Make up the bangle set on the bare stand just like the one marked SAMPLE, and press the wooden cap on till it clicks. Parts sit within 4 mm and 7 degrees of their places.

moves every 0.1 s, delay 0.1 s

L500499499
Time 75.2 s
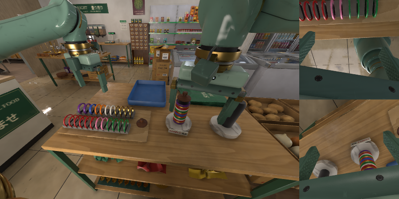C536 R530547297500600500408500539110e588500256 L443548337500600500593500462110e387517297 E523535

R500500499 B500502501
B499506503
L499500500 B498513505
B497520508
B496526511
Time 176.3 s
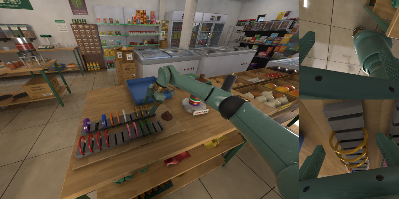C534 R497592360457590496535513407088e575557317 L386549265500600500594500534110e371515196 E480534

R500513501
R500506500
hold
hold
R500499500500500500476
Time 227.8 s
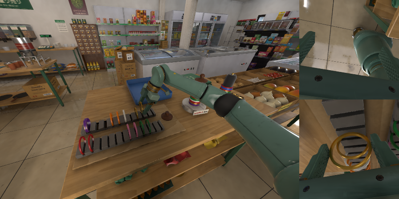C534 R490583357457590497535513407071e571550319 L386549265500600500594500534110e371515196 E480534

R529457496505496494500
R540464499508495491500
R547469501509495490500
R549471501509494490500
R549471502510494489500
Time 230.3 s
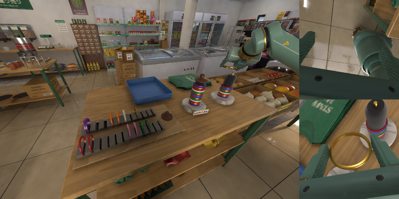C534 R615541391522562575592512463071e622535287 L386549265500600500594500534110e371515196 E480534

R542516531511494490500
R538514528510495491500
R532512524509496492500e498502504
R523509517507497493500
R515505510505498495500
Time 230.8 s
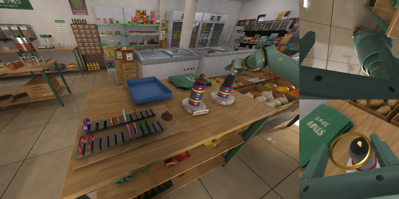C534 R635549407523544587596502473071e621537288 L386549264500600500594500534110e371515196 E480534

R508503505
hold
hold
hold
R500505500
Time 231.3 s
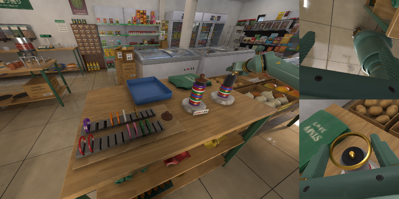C534 R637550408524542588597500474071e620538289 L386549265500600500594500534110e371515196 E480534

R500511500
R501518500
R501523500
R500527499500499501500
R500529499
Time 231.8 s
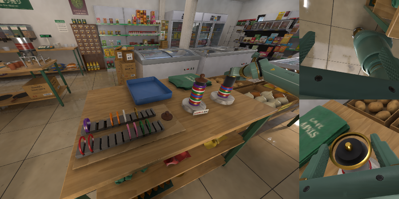C534 R637560408523542588597500474071e621540288 L386549265500600500594500534110e371515196 E480534

R500531499
R500530500
R500524499499500500500
R500515499499500500517
R500506499
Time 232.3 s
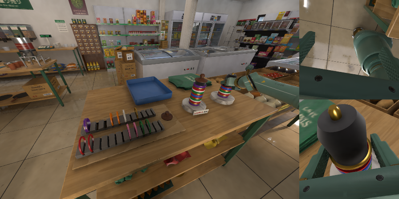C534 R637573408523543587597500475078e621544289 L386549265500600500594500534110e371515196 E480534

hold
hold
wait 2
R498496494
R496492487499501501500
R493487476498502503500
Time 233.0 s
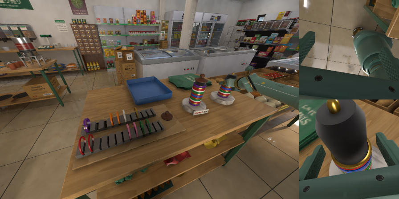C534 R636572406523543587597501474088e622543286 L386549265500600500594500534110e371515196 E480534

R489485467496502504500
R482485460494503506500
R474489457492504508500
R466495456490506510500
R461500457488506512500
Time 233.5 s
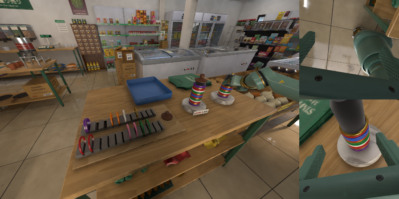C534 R625566385523556580594509466088e630543272 L386549265500600500594500534110e371515197 E480534

R458502459487506512500
R458503460487507512500
R457503461487507512500
R455503461487507513500
R454503463487507513500
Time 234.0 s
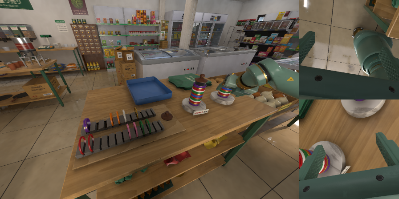C534 R600568362516577561584522450088e631542271 L386549265500600500594500534110e371515197 E480534

R452503464487506513500
R451503465486506513500
R449503467486507513500
R448502469486507513500e488493524
R447502472487507513500e487490524
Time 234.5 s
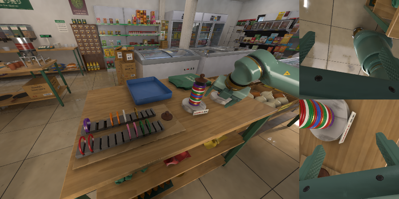C534 R576569347504590543573527437088e627540280 L386550265500600500594500534110e371515196 E480534

R445502474487507513500e484489527
R444501476486506513500e482491527
R442501480486506513500
R441500483487507513500
R441500487487507513500
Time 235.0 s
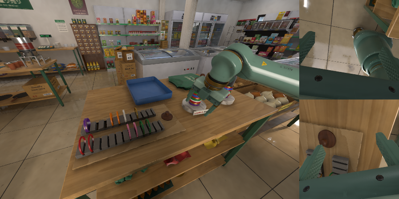C534 R546569335487597522557525422088e616536294 L386549264500600500594500534110e371515196 E480534

R440500490487507513500
R440500491488506513500
R440500492488506513500e469506525
R440500492488506513500e468508523
R442503492489506513500e468511520
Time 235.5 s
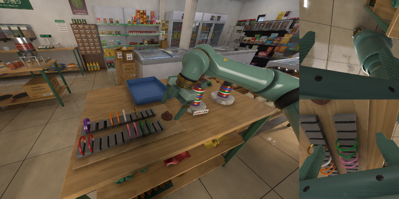C534 R512570331465594502541517410088e599538309 L386549265500600500594500534110e371515197 E480534

R452512495491505511500
R466521498493504508500
R481522500496503505500
R492517501
R497509500
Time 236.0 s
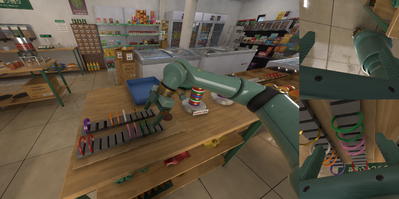C534 R499579331457590496535513407088e590545313 L386550265500600500594500534110e371515197 E480534

R499503500
hold
hold
R500504500
R500510500
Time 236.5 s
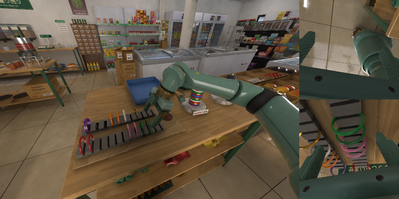C534 R499580331456590497535513407088e590546314 L386550265500600500594500534110e371515197 E480534

R500518501
R499523501500499500500
R499526502
R499525502
R500520502
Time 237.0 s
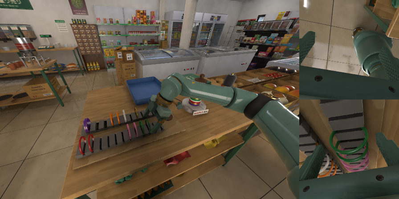C534 R499592332457590496536513407088e590552313 L386550265500600500594500534110e371515196 E480534

R500513501
R500506500
hold
hold
R500499500500500500476
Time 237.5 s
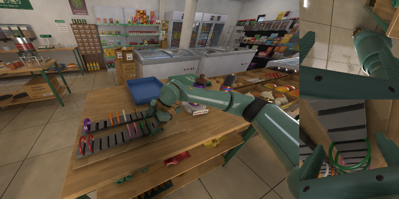C534 R499596332457590496535513407088e590554313 L386550265500600500594500534110e371515197 E480534

hold
hold
hold
R501498500
R500492500
R500485499500500500490
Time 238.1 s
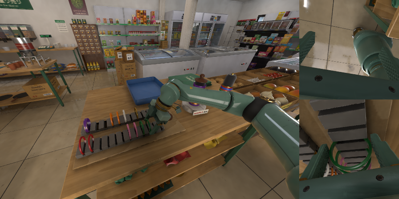C534 R499595332457590496535513407071e590553313 L386550265500600500594500534110e371515196 E480534

R501474497
R504464496
R512457497502499498500
R523456500504498496500
R536465506507496493500
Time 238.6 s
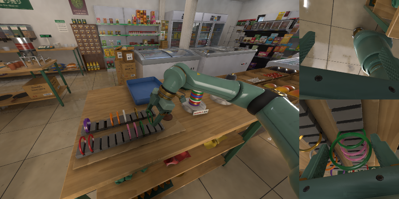C534 R504576332459591499537515408071e593544312 L386550265500600500594500534110e371515197 E480534

R547476512509494490500
R553482515510494488500
R555484516511494488500
R554485516511494488500
R555485516511494488500
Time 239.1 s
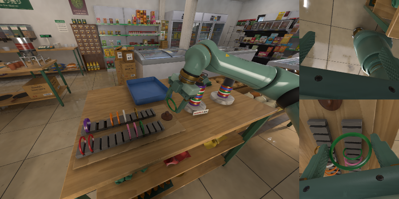C534 R530566339476596512550523416071e606534304 L386550265500600500594500534110e371515197 E480534

R556484517511494488500
R555484517511494488500
R555484517511494488500
R555484517511494487500
R554484519511494487500
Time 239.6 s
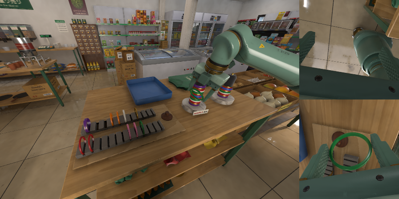C534 R562556349495595532565527429071e617532293 L386550265500600500594500534110e371515197 E480534

R553485521512493487500
R553486522512493487500
R554487524512494488500
R553489527512494488500
R552490529512493487500
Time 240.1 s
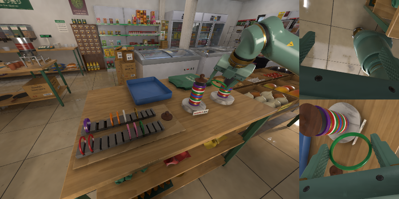C534 R590550361509586551579525443071e623535284 L386550265500600500594500534110e371515197 E480534

R550492531513493486500
R549493533513494487500
R547495535513494487500
R546496538513493487500
R543498540513493487500
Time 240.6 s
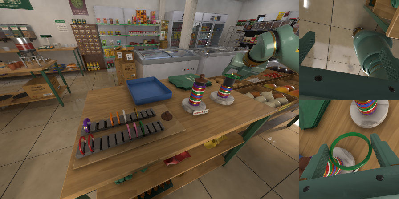C534 R612547378519571568589517457071e626538280 L386550265500600500594500534110e371515197 E480534

R540500541513493487500
R538502543513493487500
R535504544513493488500e495499510
R530505540512494489500e493498512
R524505534510495491500e492497514
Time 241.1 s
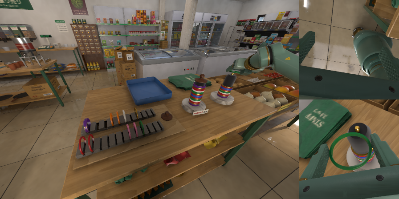C534 R631549400523550583595505471071e623538285 L386550265500600500594500534110e371515197 E480534

R517504525507497493500
R511502517505498495500
R505501508
hold
hold
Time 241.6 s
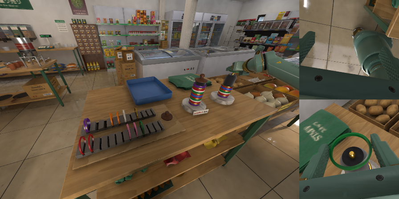C534 R637549408523542588597500474071e620537289 L386549265500600500594500534110e371515197 E480534

hold
hold
R501505500
R501511500
R501518501
R500522501499500499500
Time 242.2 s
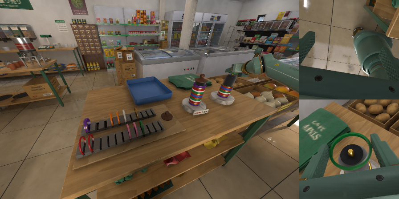C534 R637554408523542587597500474071e620538289 L386549265500600500594500534110e371515196 E480534

R500526500
R500528499
R501529499
R500528499
R500522499
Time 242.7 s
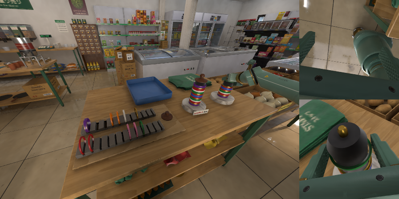C534 R637569409524543587597499474071e620542289 L386549265500600500594500534110e371515196 E480534

R500515499500499501516
R500507499
R500501499500500500500
hold
hold
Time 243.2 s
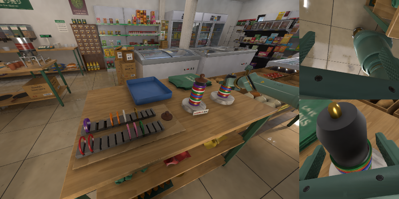C534 R637573409523543587597499474087e621543289 L386549265500600500594500534110e371515196 E480534

hold
R499498494
R497495486500501501500
R494492475499501501500
R491490467498501502500
R487489459497501503500
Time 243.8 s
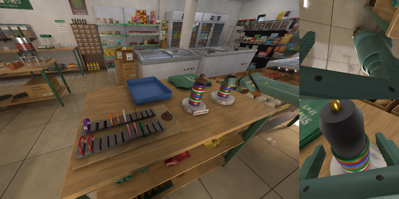C534 R635571401524544587596500473087e626543280 L386549265500600500594500534110e371515196 E480534

R482488454495502505500
R475491453493503507500
R468496457491504508500
R461500461489506510500
R457502464488507512500
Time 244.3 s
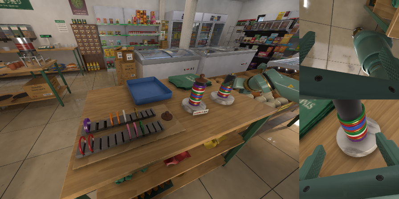C534 R622566378523556580594508467087e632544266 L386549265500600500594500534110e371515197 E480534

R454503467488507512500
R451503469487506512500
R450503471487506513500
R449503473487507513500
R448503474487507513500
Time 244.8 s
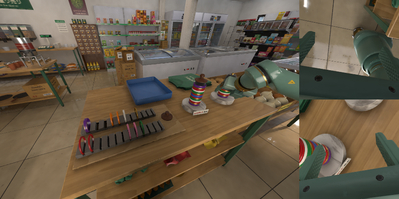C534 R597568361517575563586520453087e630542272 L386549265500600500594500534110e371515197 E480534

R447504475487507513500
R446503477487506512500e485491529
R445502478487506512500e483489530
R445501478487507512500e481489530
R445502479487507513500
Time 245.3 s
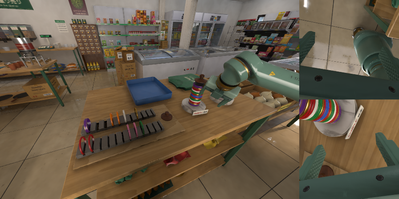C534 R569570349505590544574526437087e622538288 L386550265500600500594500534110e371515197 E480534

R444501481487506513500
R443501481487506513500
R443501482487506513500
R444501483488507512500
R443501483488507512500
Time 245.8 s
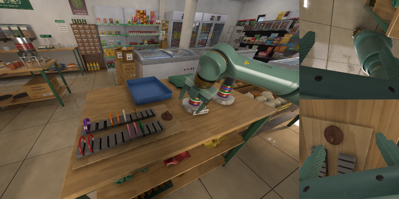C534 R537570339487597521557525422087e608536302 L386549264500600500594500534110e371515196 E480534

R443500483488506513500e471504522
R443500482488506513500
R444499483488506513500
R443500483487506513500
R445503484488506513500
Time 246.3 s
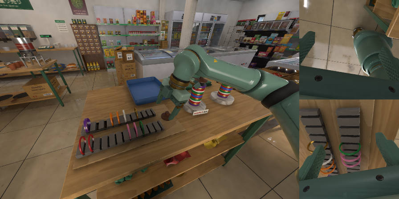C534 R510570331469595505544519412087e591540313 L386550265500600500594500534110e371515197 E480534

R455512488491505511500
R468521493493504508500
R482522498
R492517500
R498508500500500501500
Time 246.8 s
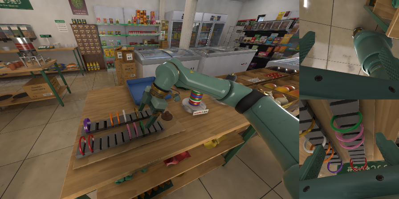C534 R492578328457590496535513407087e583549316 L386550265500600500594500534110e371515196 E480534

R499503499
R500500499
hold
R500500500
R500504500
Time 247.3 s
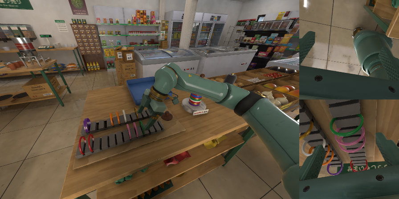C534 R492580328456590496535513407087e583550316 L386550265500600500594500534110e371515197 E480534

R500509501
R499517502
R499523502
R499525502
R500524502
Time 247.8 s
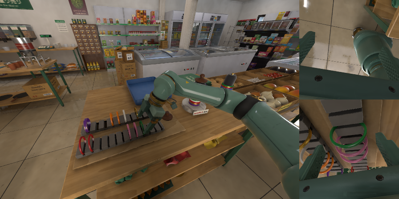C534 R492590329457590496535513407087e584555315 L386550265500600500594500534110e371515196 E480534

R500518502
R499512501
R500506500
R500502500
hold
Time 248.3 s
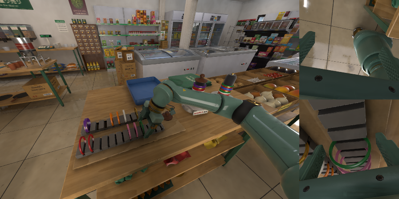C534 R491596330457590496535513407087e584558315 L386550265500600500594500534110e371515197 E480534

R500499499500500500477
hold
hold
hold
R500498500
R500493500
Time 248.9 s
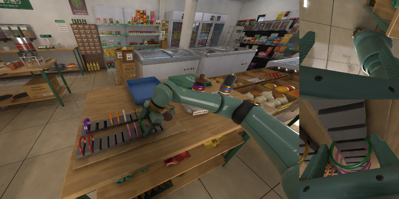C534 R491595330457590496535513407071e584558315 L386550265500600500594500534110e371515196 E480534

R500485499500500500490
R501474497
R503464497
R511457498502499498500
R520455501504498496500
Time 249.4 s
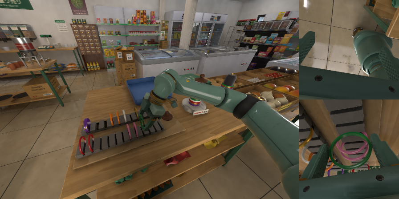C534 R494578329458591498536514408071e584550316 L386550265500600500594500534110e371515196 E480534

R533462508506497494500
R543470515508495491500
R548476520509494490500
R549477521510494489500
R550478521510495489500
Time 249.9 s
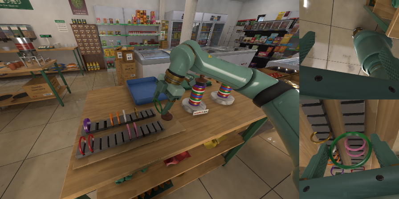C534 R515564336471595508546521414071e595536311 L386550265500600500594500534110e371515196 E480534

R550478521510495489500
R550478521510494489500
R551477522511494488500
R551477522511495488500
R551477522510495489500
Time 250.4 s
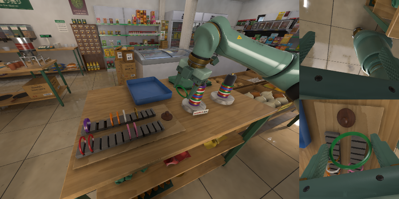C534 R541552347488596523559526424071e605527302 L386550265500600500594500534110e371515197 E480534

R550478522510494489500
R551478522511494489500
R551479523511495488500
R551481524511495488500
R551484526511494488500
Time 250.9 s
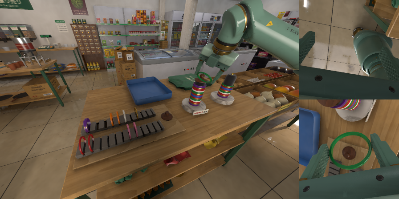C534 R568541359502591540572527436071e613524295 L386550265500600500594500534110e371515197 E480534

R552486527512494488500
R551489528512494488500
R551491529512494488500
R550496530512494488500
R550499532512494487500
